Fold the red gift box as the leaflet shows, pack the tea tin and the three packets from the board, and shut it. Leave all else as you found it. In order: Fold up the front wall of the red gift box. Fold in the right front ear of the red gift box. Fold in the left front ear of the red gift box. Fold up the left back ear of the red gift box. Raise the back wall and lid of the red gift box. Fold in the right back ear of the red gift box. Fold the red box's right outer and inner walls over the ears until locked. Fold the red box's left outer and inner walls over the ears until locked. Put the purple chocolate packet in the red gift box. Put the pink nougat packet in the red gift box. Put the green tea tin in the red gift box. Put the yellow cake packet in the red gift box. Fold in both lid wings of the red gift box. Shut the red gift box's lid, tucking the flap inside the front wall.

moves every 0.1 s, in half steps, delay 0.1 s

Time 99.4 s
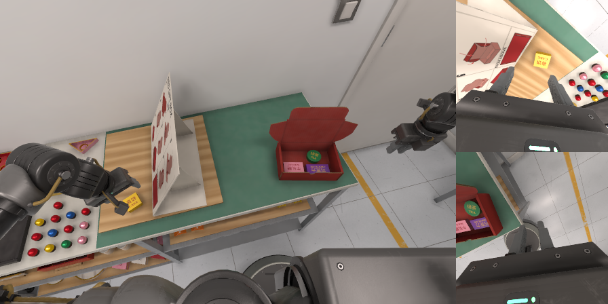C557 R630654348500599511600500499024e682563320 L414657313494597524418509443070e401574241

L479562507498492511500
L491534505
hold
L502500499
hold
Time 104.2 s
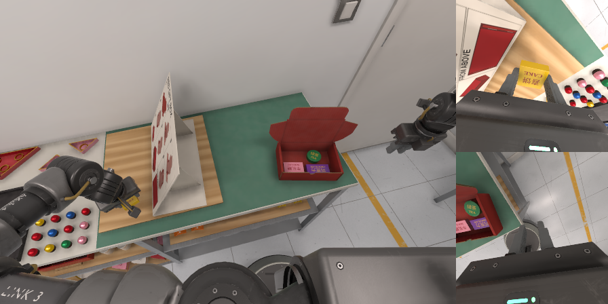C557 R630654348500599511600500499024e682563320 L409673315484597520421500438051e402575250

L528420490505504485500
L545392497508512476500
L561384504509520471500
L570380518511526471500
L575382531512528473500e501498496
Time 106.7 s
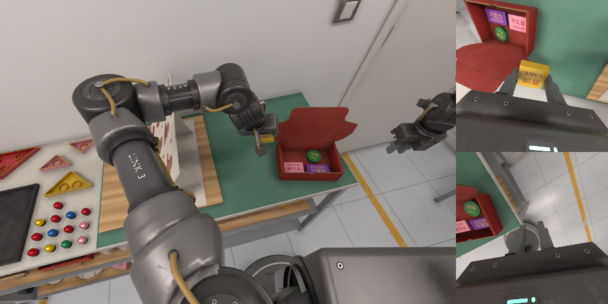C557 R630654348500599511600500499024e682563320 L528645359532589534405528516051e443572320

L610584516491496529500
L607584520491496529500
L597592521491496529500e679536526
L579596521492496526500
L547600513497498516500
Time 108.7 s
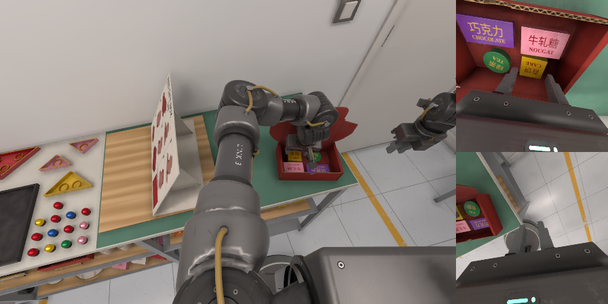C557 R630654348500599511600500499024e682563320 L559679365503596527401500513058e503589335

L496418482507568514500
L495436479509592520500
L494448477509604526500e486436503
L493448479509604526473e489432500
L491448480512606528500e486430496
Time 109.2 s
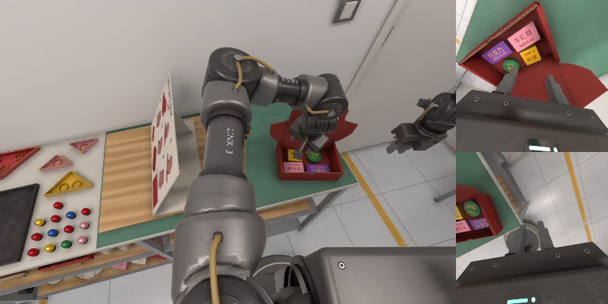C557 R630654348500599511600500499024e682563320 L558660360508595529435483574058e497571337

L487450481511606530500
L486446486511604530500
L486446490509606531500
L482448496507604532500e487436488
L478448499508604533500
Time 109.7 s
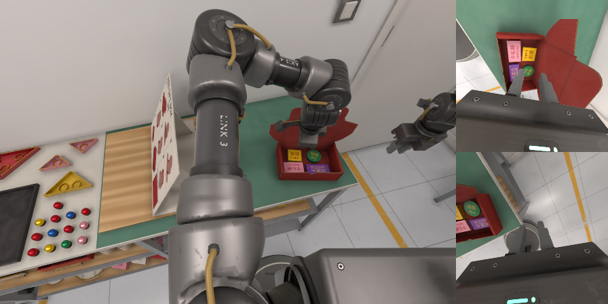C557 R630654348500599511600500499024e682563319 L555647356511595530518469593031e493555335

L477450506506606534500
L474452511504606535500
L472454518499606534500e495446480
R497496503499494498506 L472460523497604533500e502448480
R479476520496462495500e470470517 L470466530494606532500e507456483
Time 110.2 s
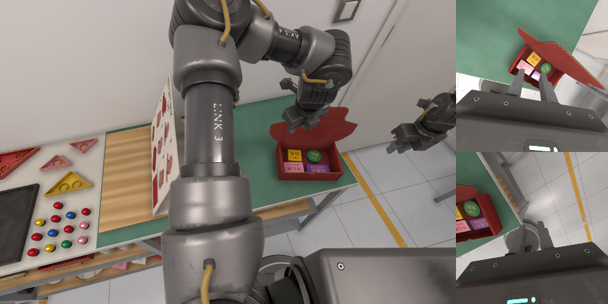C557 R630654348500599511600500499024e682563320 L548634358507597523595487527031e490540331

R460454537494428489500e440438529 L467472533492606531500e512464487
R446442551493406486500e420432537 L465482538489606529500e521472488
R440440557490396484500e407440537 L461492541487606528500e533480491
R437444561486394484500e396448535 L463504540483606525500e535504503
R439452562482394485500e380454534 L469514538481606524500e534530513
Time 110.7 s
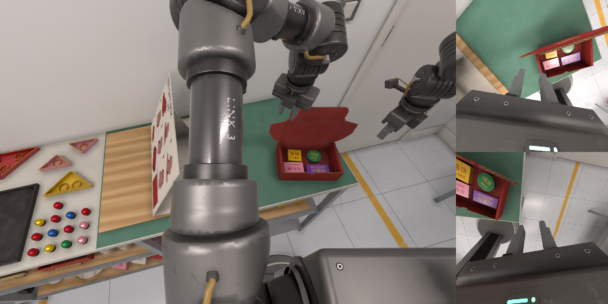C557 R618642359505600506576493565030e667551326 L539629368497599511578509438031e495531328

R435466563480396486500e365466531 L474528535476608521500e537552521
R438484560480406486500 L476540530475600519500e545558520
R456508543484430491500 L485546518479580514500e544554516
R476528523490456495500 L494546506484556508500e532548512
R496526506497480497500 L500528500493528505500e515530507
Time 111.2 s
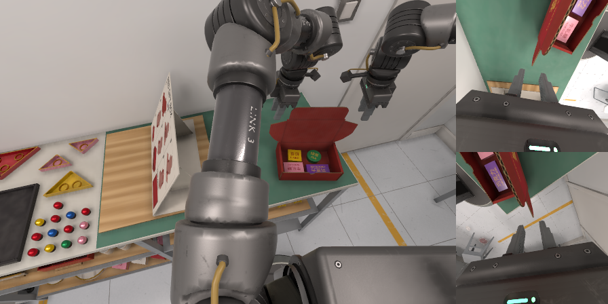C557 R604638373515599496508502600030e635544334 L533638375486599498506499400031e505542332

hold
R501502497 L502498499500502500500
hold
hold
hold
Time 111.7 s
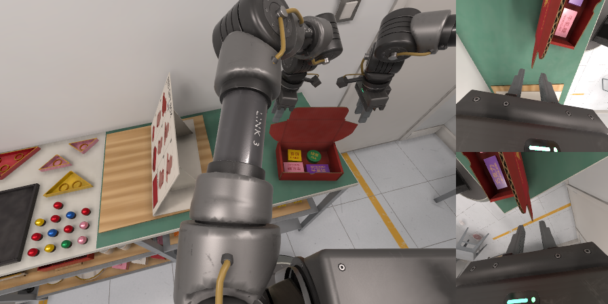C557 R604640373516599497502503600030e631546334 L533640375485599497498497400031e507546333

hold
hold
R502498499
hold
hold
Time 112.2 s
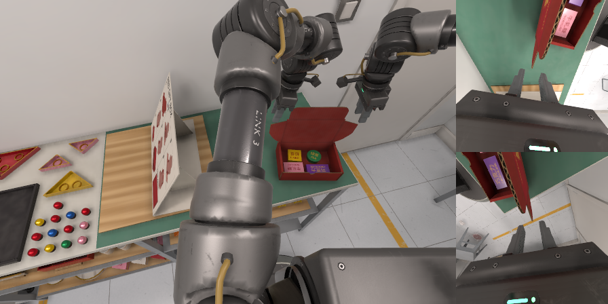C557 R604640373516599497502503600030e631546334 L533640375485599497498497400031e507546333

hold
hold
R501524497 L501524497
R501546496 L501548497
R501560497 L501560497
R503556501500500500470 L502556499500498500470
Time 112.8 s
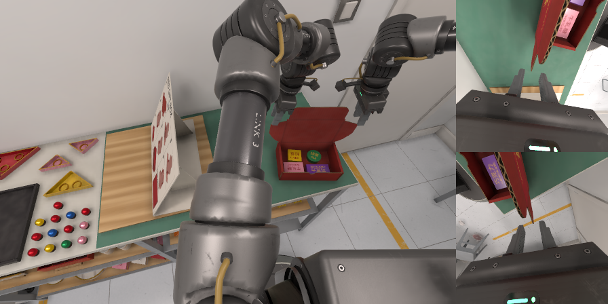C557 R604645373516599497502503600030e632549335 L533645374484599497498497400031e507549334

R502536499 L501536497e498534507
L499512498
R499498496501500502500
L499498498
hold
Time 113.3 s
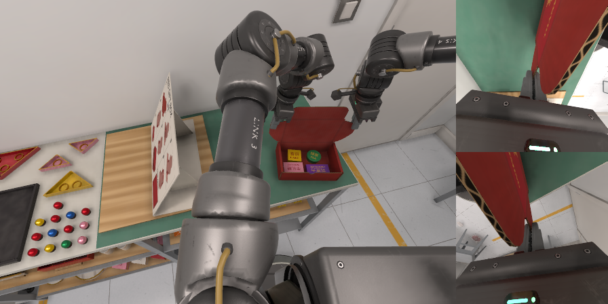C557 R605652373516599497502503600003e632554336 L534652374484599497499497400002e507556335

R499500498500508500500 L501500497500494500500
R497498484500544500500 L504500482501456502500
R491498467502584499500 L507498466503414501500
R483498457506606498500e519508500 L514500457504394501500
R474500456508614499500e525506498 L522500454508388499500e474508505
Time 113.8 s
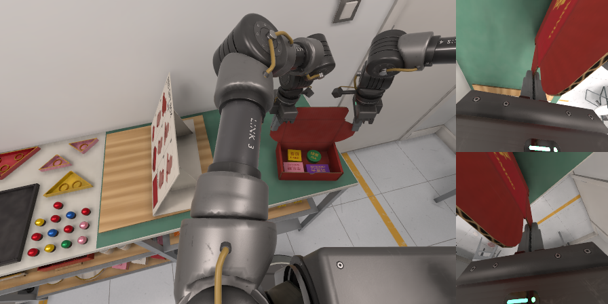C557 R604652370515599493531502595002e633556337 L534652371485599494528498404002e505557335

R466502459511614502500e528500496 L532502457509386497500e469498502
R461504463513614506500e533508497 L537504460513386495500e463504503
R460506470516610509500e539520497 L541508466516388490500e459520504
R459510474520604510500e542530498 L539510473519396489500e458518502
R472516476529566509500e537524496 L525516474528434488500e466506501
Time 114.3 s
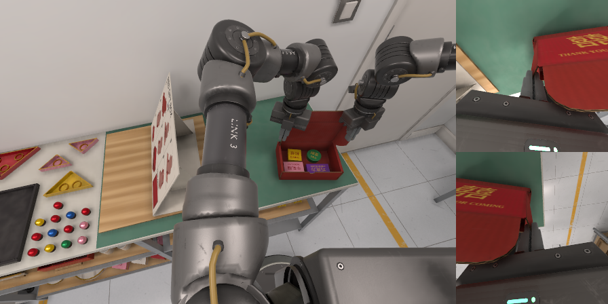C557 R596653360504600494597497524002e641558336 L542653361495600494596503472002e497560336

R488522472538526506500 L509522471538474493500e472500499
R498526469545506501500 L501528468544494497500e487506500
R499530468546500499500 L499530468546498499500
R500530475544500499500 L500532475544500499500
R499532479544500497500 L497534480544500499500
